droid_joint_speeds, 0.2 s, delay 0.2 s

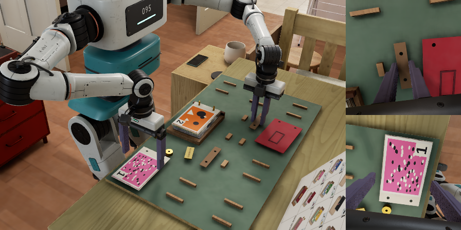R joints 99 70 -114 132 -99 76 -28, 325 -279 60, 0 0 -100, -100 0 0, 119. L joints 83 25 -96 76 -95 80 -39, 534 135 32, 0 0 -100, 100 -1 0, 23. Torso joints 378. Base. Camera 863 -970 844, -43 69 -58, 84 54 1

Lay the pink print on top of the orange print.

[0.00, 0.00, 0.00, 0.00, 0.00, 0.00, 0.00, 0.07, 0.15, 0.07, 0.07, 0.18, 0.08, 0.16, -0.07, 0.90, 0.000, 0.000, 0.000, 0.00]
